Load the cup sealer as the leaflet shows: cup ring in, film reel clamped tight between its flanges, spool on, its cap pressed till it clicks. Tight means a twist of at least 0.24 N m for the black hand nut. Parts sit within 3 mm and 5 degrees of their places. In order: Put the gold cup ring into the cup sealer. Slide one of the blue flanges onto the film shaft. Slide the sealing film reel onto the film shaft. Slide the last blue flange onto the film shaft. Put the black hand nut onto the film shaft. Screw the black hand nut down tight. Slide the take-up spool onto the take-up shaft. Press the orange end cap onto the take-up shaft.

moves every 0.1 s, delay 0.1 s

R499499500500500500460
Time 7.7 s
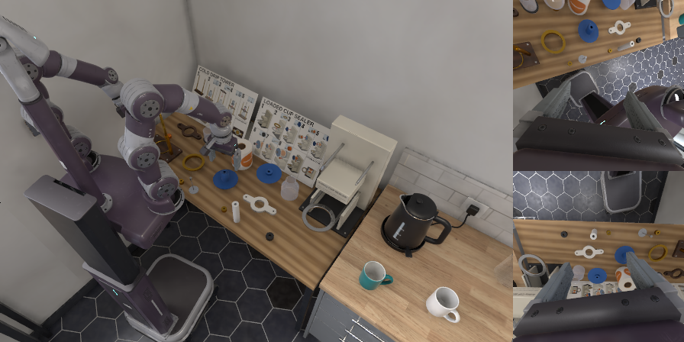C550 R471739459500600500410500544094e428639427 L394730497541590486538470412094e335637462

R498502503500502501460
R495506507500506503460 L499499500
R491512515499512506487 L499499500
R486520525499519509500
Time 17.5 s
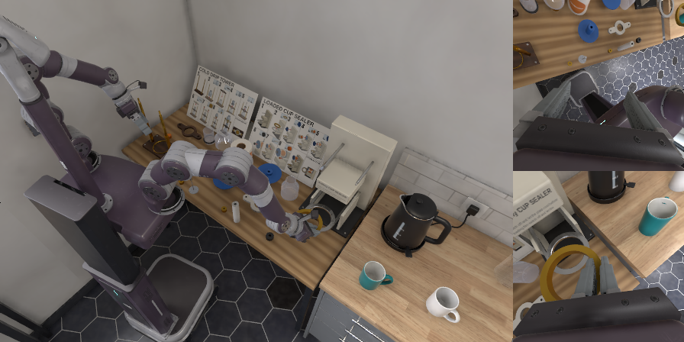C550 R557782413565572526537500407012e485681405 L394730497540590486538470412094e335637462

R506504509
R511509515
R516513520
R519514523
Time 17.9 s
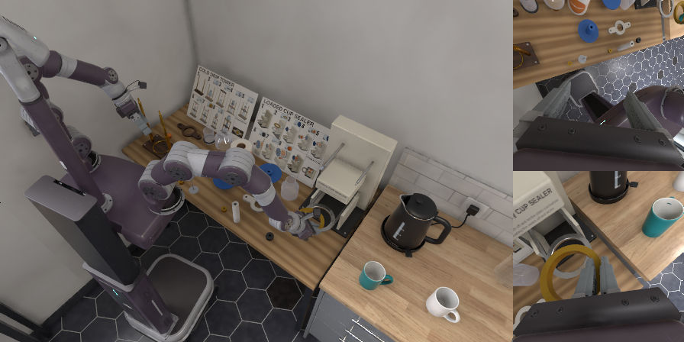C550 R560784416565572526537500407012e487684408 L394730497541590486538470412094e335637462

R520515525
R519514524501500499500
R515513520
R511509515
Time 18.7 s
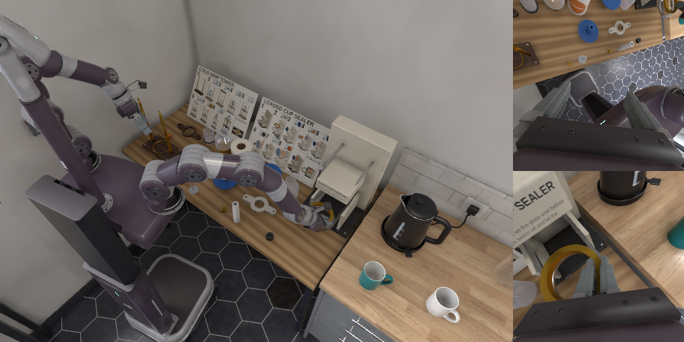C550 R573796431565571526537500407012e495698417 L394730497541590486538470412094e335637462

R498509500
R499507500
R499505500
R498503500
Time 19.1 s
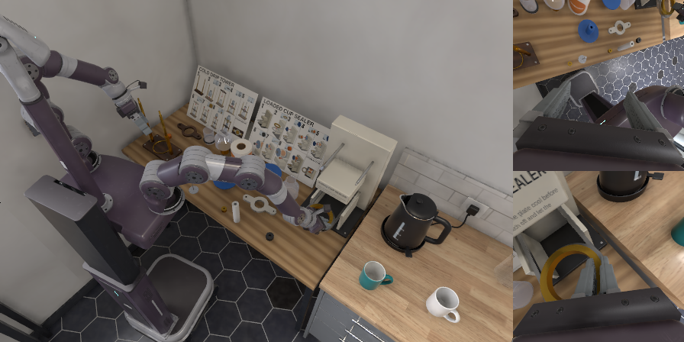C550 R573800431565571526537500407012e495702417 L394730497540590486538470412094e335637462

R498501500
hold
hold
hold
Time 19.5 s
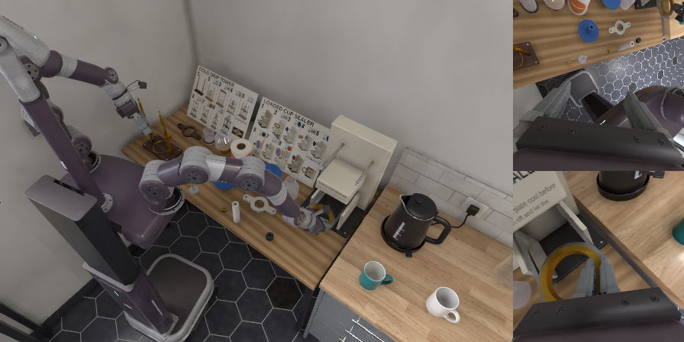C550 R573801431566571526537500407012e496703417 L394730497541590486538470412094e335637462

R499499500500500500522
R498498500
R499497499
R499496499
R498490499
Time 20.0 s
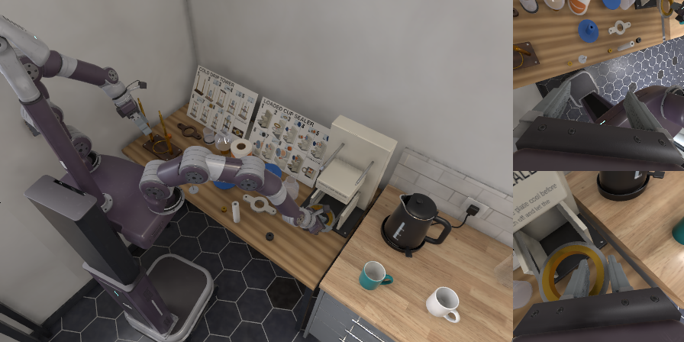C550 R573801431565571526537500407034e495702417 L394730497540590486538470412094e335637462

R496482499e500482499 Le500501500
R493469499
R492461498
R494465498
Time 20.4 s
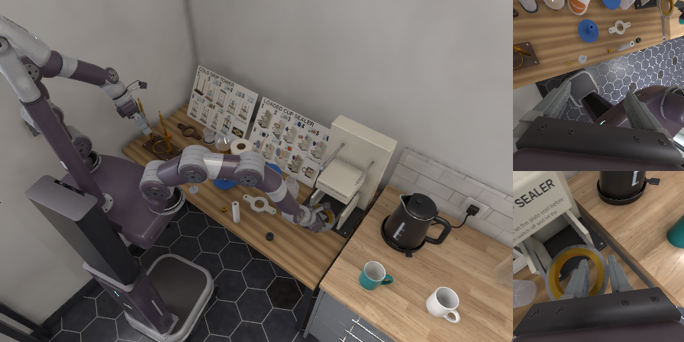C550 R571794430566571526537500407034e494695417 L394730497540590486538470412094e335637462

R496476499
R498488500
R498496500
hold
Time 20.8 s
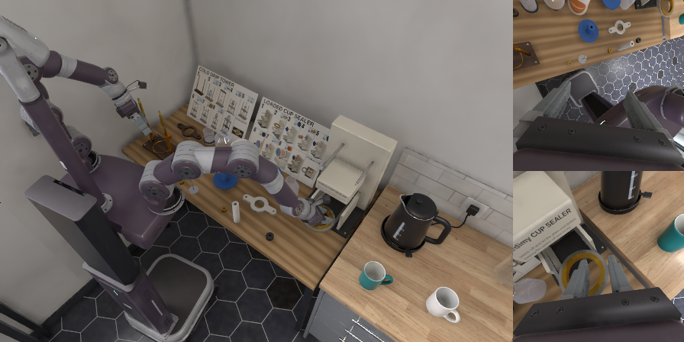C550 R570783430566571526537500407034e491686416 L394730497540590486538470412094e335637462

hold
hold
hold
R498498501
hold
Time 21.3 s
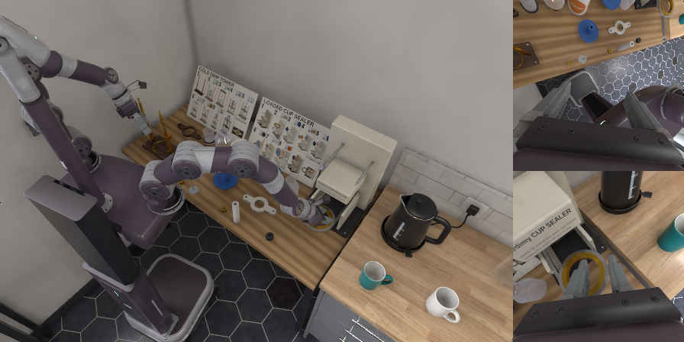C550 R570783430565571526537500407034e491686416 L394730497541590486538470412094e335637462

hold
hold
R493500505500498500532
R486500511500495500500
R476501520500490500500
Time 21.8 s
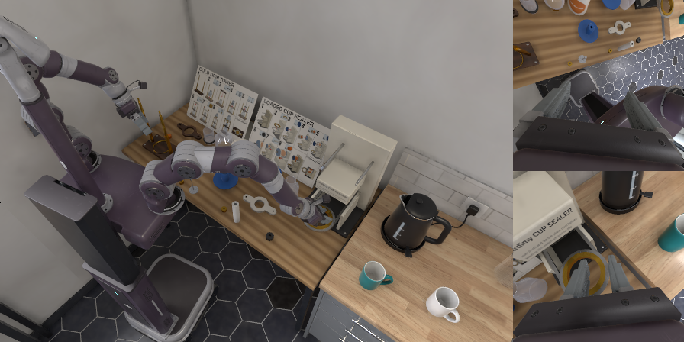C550 R569783430565571527538500408036e491685417 L394730497540590486538470412094e335637462

R466503528499485500500
R457506534499482501500
R453506538500480501500
R450506540500479501500
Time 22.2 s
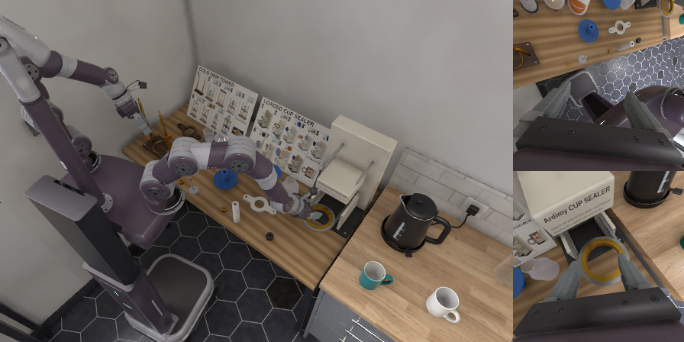C550 R556785441559572538555499417066e488683419 L394730497540590486538470412094e335637462

R450507540499479501500
R449507539499479501500
R449507539500479501500
R449506539500479501500
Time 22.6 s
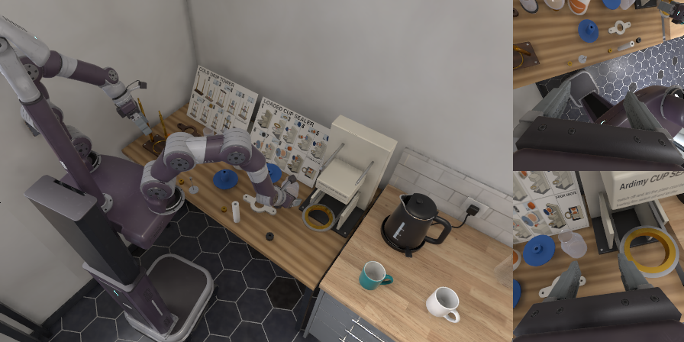C550 R535788458545573551577498436066e485681425 L394730497540590486538470412094e335637462

R448507538500479501500
R448506538500479501500
R449506538499479501500
R449506538499479501500
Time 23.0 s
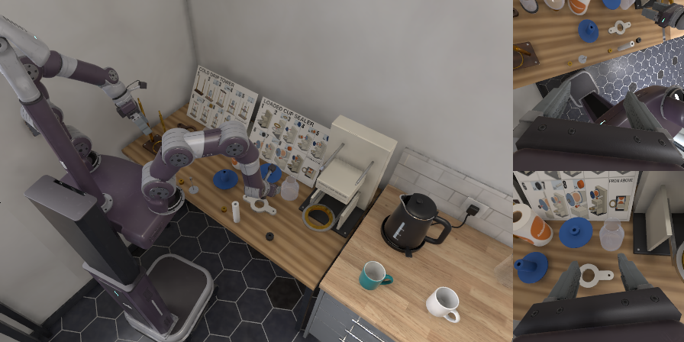C550 R512791476525574562594498465066e481682437 L394730497540590486538470412094e335637462

R448507537500479501500
R448507536500479501500e493505531
R448506536499479501500e490505533
R449506536499479501500e486505534
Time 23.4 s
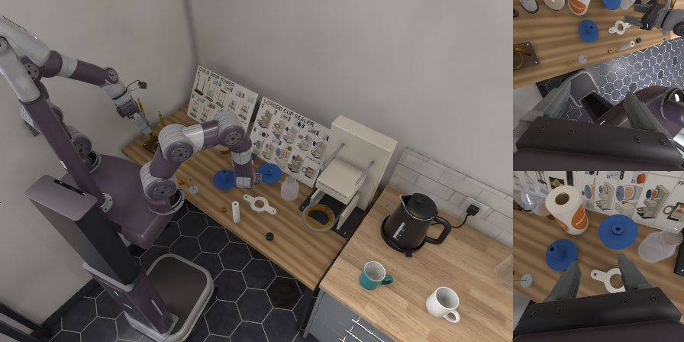C550 R490795492505576565600498494066e477683450 L394730497540590486538470412094e336636462

R450507534499480501500e484507533
R453506532500481501500e484506531
R460504528500484501500e484506527
R471503520500488501500e488504519
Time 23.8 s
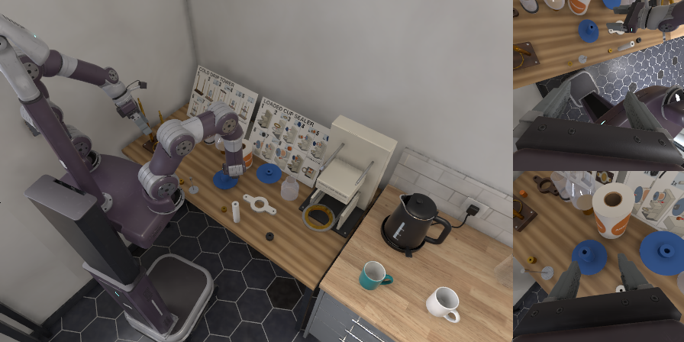C550 R470798507486577563597499522066e470686464 L394730498540590486538470412094e335637462

R481501511500492501500e493503512
R491500504e497501505
Re499501502
R499499500
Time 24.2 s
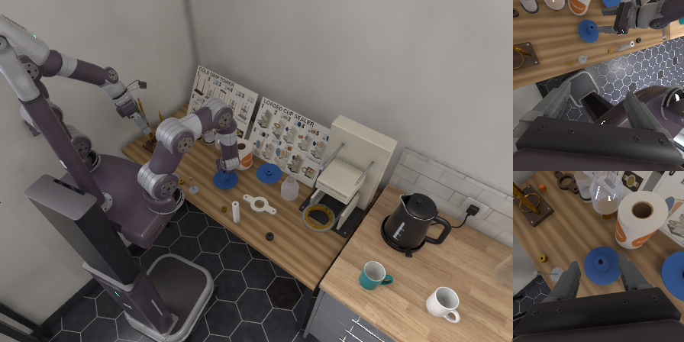C550 R464799511480577561595500531066e468686467 L394730498541590486538470412094e335637462

hold
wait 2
R500499499
hold
R500500499
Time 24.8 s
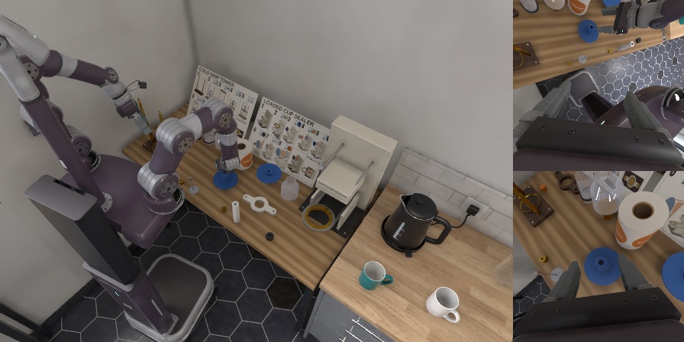C550 R464799511480577561595500531066e468686467 L394730498541590486538470412094e335637462

hold
hold
hold
R498508502
R497519505500499500500
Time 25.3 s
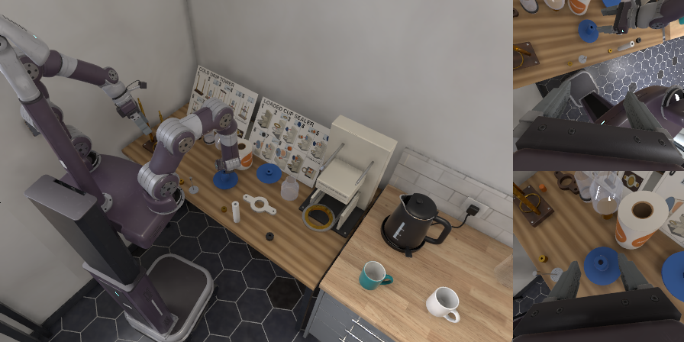C550 R464799511480577561595500531066e468688468 L394730498541590486538470412094e335637462

R496530508
R496537509
R496535508
R497527506
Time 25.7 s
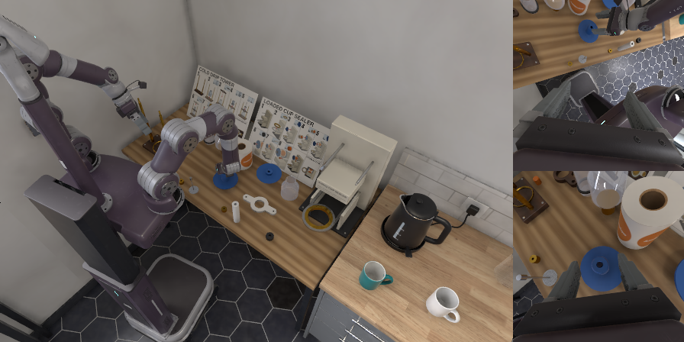C550 R463811515479577561595501533066e469699472 L394730498541590486538470412094e335637462

R497523504
R497520504
R498515503
R499509502
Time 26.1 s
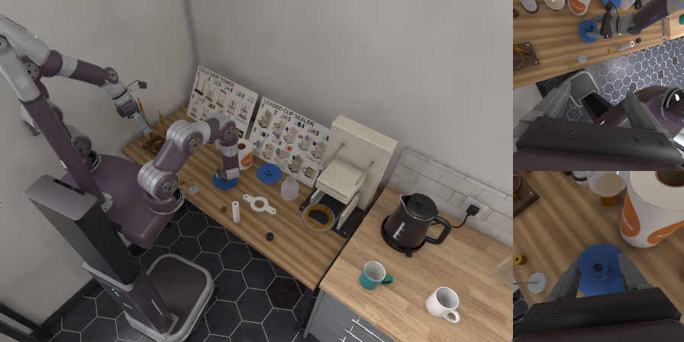C550 R462822517479577561595501532066e469710474 L394730498541590486538470412094e335637462

R499504500
hold
hold
R499499499501500500460
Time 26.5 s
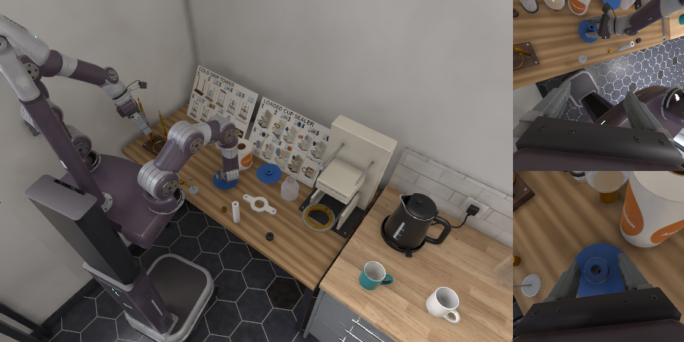C550 R462825518479577561595500532066e469712475 L394730498541590486538470412094e335637462

R499499499500500500460
R499499499500500500460
R499499499500500499487
hold
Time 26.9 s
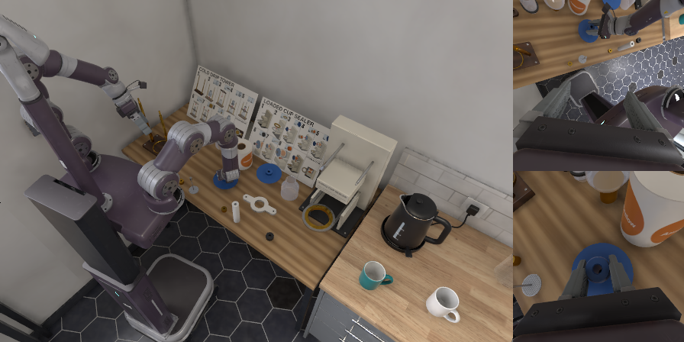C550 R461825518479576561595500532038e469712475 L394730498541590486538470412094e335637462

R499499499500500500500
hold
hold
hold
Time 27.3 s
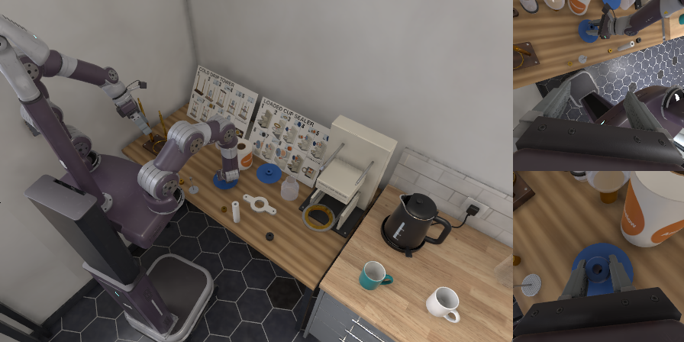C550 R461825518479577561595500532038e468712475 L394730498541590486538470412094e335637462

hold
R500494499
R500487498
R501476496
R501466494
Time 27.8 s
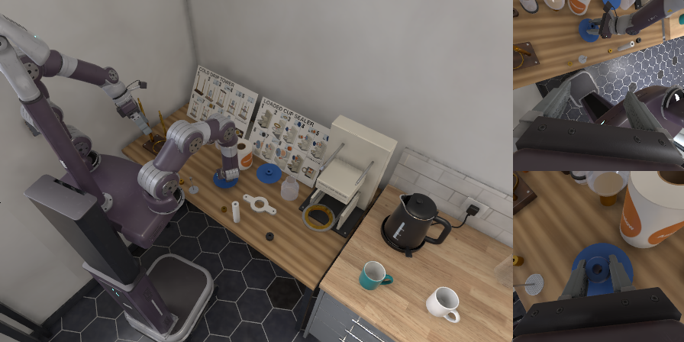C550 R462821517479577561595500532038e468710475 L394730498540590486538470412094e335637462

R501458494
R502454492500499499500
R508456488499495496500
R516460482498491492500
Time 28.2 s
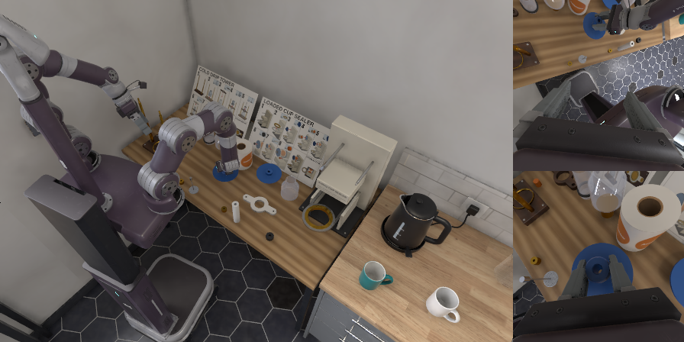C550 R463804514480577561594498533038e467694471 L394730498540590486538470412094e335637462

R526466475496487487500
R533471469494483483500
R538473465493480480500
R540475463493479478500
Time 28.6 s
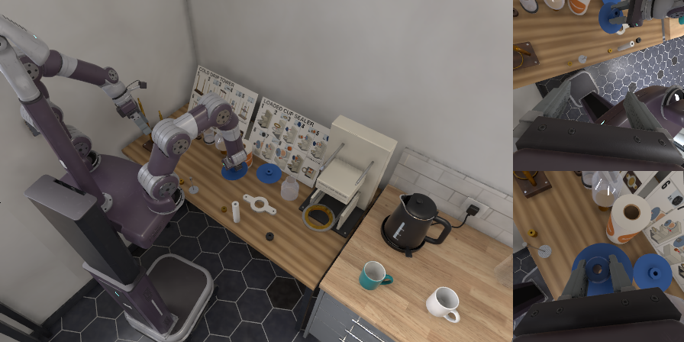C550 R475790503486584552583482552038e468677461 L394730498541590486538470412094e336637462

R542475463493478478500
R542474463492478478500
R542474463492479477500
R542474464492479477500
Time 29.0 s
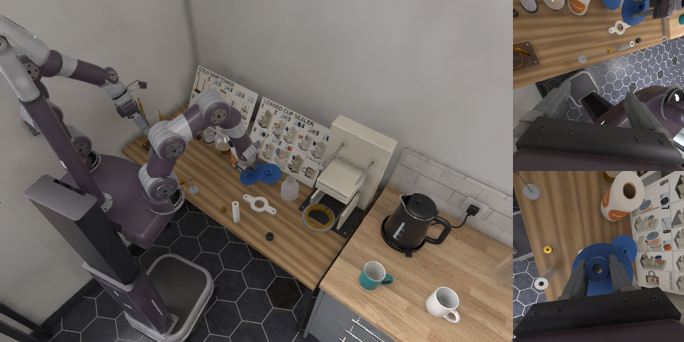C550 R492779487500591541554466577038e468665449 L394730498541590486538470412094e335637462

R542473464492479477500
R542473464492479478500
R543472464492479478500
R543472465493479477500e494491478
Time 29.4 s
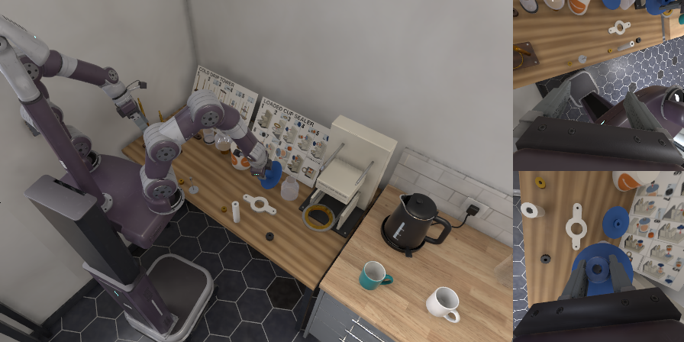C550 R510768472518592534516463592038e465658439 L394730498541590486538470412094e335637462

R542472465493479477500
R542472464492479477500
R541472465492479477500
R541471466493479477500
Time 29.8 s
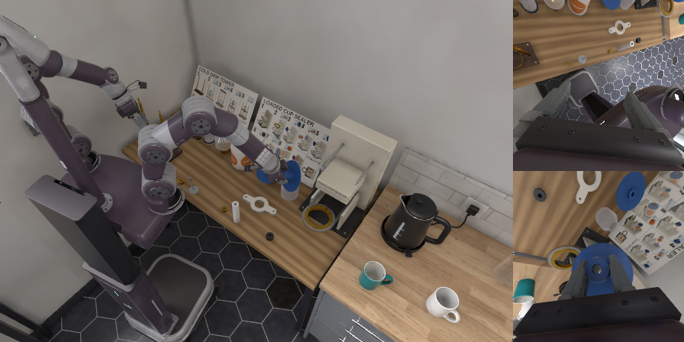C550 R529757457538586534476474593038e462656430 L394730497540590486538470412094e335637462

R541470466493479478500
R541470466493479478500
R541470466493479477500
R540471467493480477500
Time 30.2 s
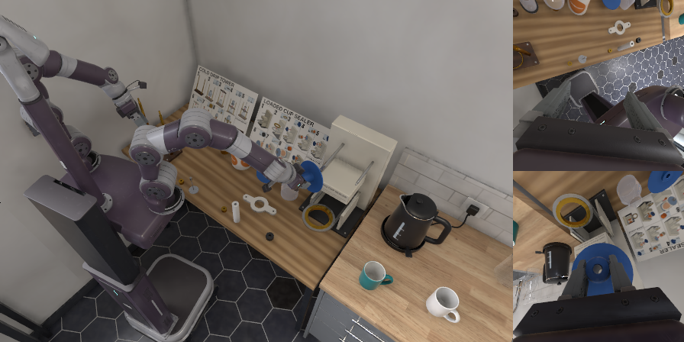C550 R546745443552575540443496582038e460660422 L394730497541590486538470412094e335637462

R537473470494482479500
R532475474495484481500
R522482482496489486500
R512488489497493491500
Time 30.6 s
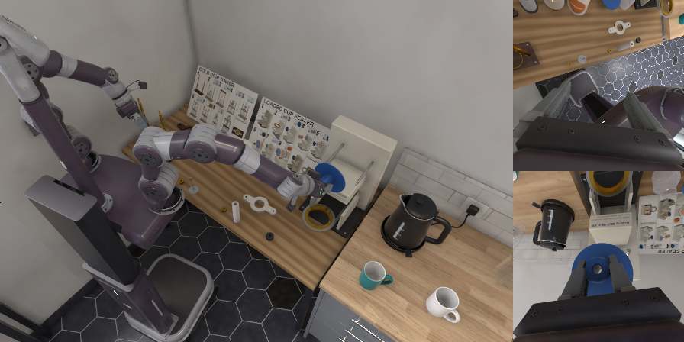C550 R561734431560563549426521564038e465666414 L394730497541590486538470412094e335637462

R505494495
hold
hold
hold
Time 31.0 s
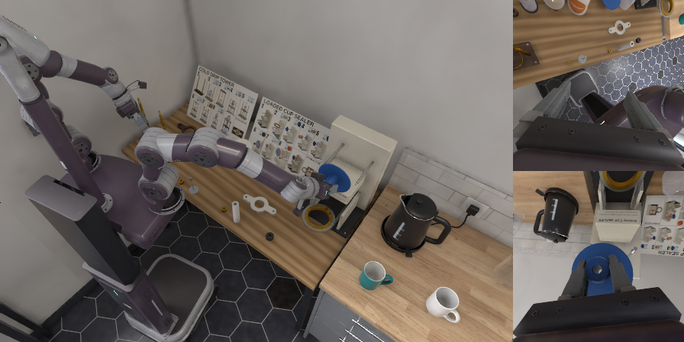C550 R564733429562560551425527560038e467668412 L394730497541590486538470412094e335637462

R497502504
R494506508
R490512514
R487518520501499499500
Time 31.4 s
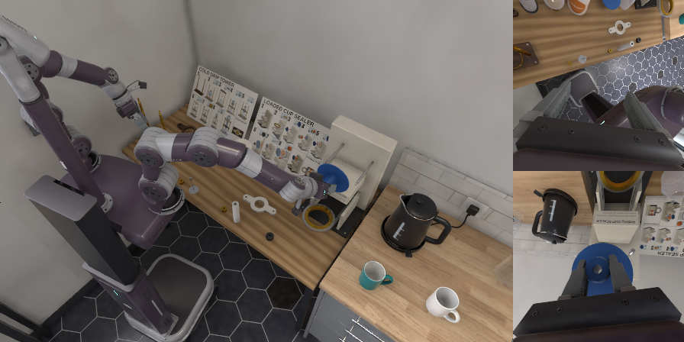C550 R562736432562560550425526560038e466669413 L394730497540590486538470412094e335637462

R485524526
R484527528e497508511
R484526526e498507511
R485522523500499500500
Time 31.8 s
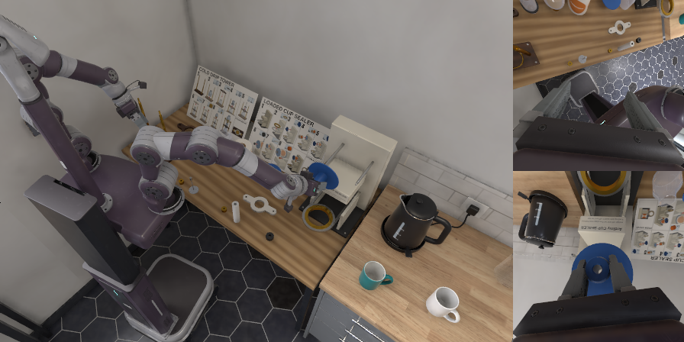C550 R557746442562560551425527560038e465671417 L394730497540590486538470412094e335637462

R489515516
R492508510
R495503504
hold
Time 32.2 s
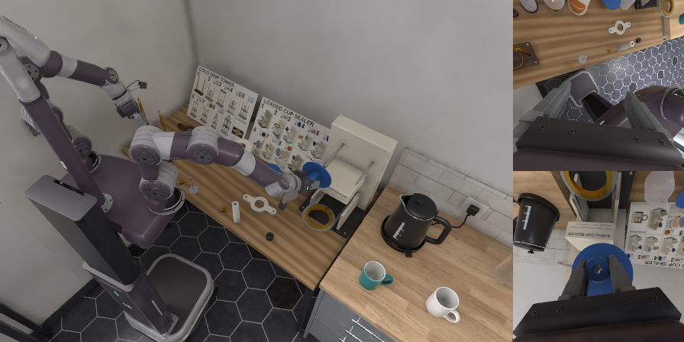C550 R553752448561560552424527560038e464674420 L394730497540590486538470412094e335637462

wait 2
R499499501
R500499501
R501498502
R502498504
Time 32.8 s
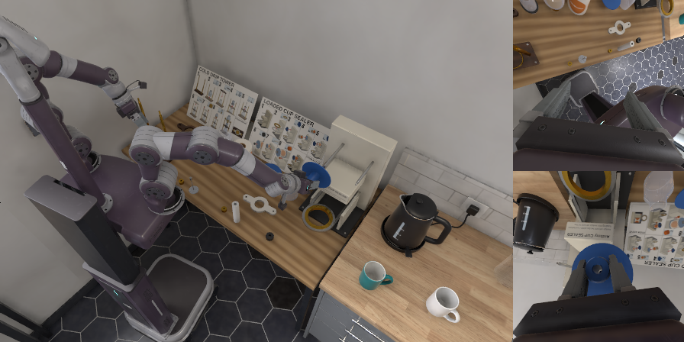C550 R554752448561560552424526559038e464675420 L394730497540590486538470412094e335637462

R503498506500500499500
R504498507
R505498508
R505498507
